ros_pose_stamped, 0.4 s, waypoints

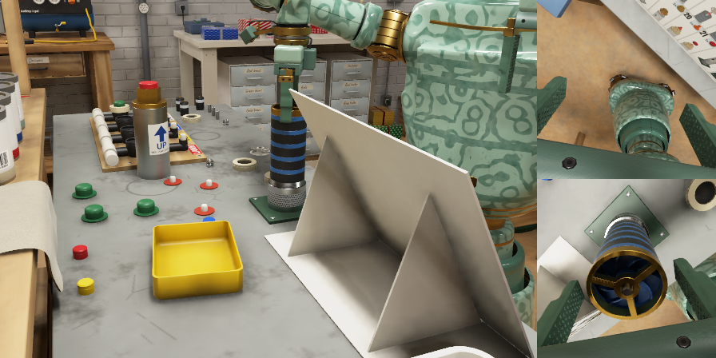R 508 -222 203, 0 0 -100, -85 -53 0, 88. L 526 220 305, 0 0 -100, 0 -100 0, 110. Base. Camera 1263 372 430, -71 -61 -36, -65 76 1
right_pose: {position: {x: 0.5078, y: -0.2223, z: 0.2035}, orientation: {x: -0.874, y: 0.485, z: -0.001, w: 0.001}}
right_gripper: {position: 0.0875}
left_pose: {position: {x: 0.5262, y: 0.2200, z: 0.3053}, orientation: {x: 1.000, y: 0.000, z: -0.001, w: 0.000}}
left_gripper: {position: 0.1100}
base: {forward: 0.0000, left: 0.0000, turn_left: 0.000}

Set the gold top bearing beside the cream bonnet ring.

right_pose: {position: {x: 0.5065, y: -0.2221, z: 0.2042}, orientation: {x: -0.875, y: 0.485, z: -0.001, w: 0.001}}
right_gripper: {position: 0.0574}
left_pose: {position: {x: 0.5263, y: 0.2199, z: 0.3052}, orientation: {x: 1.000, y: 0.000, z: 0.000, w: 0.000}}
